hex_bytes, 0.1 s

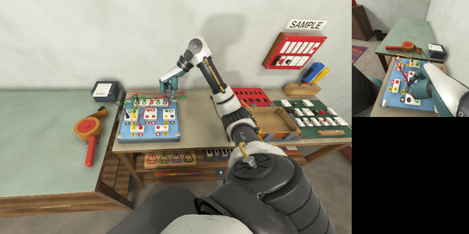R -10 395 431, 4 89 -46, -98 13 16, 0, tips 15 40 125, 16 56 126, 7 45 65, -10 42 59, -22 41 53. Base. Head -38 46. Camera 578, 4 77 64, 100 -5 0

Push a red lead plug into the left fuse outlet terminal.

80C8B37FD7A59297C3FFF800800800800800800800800800800800800800800800800800800800800
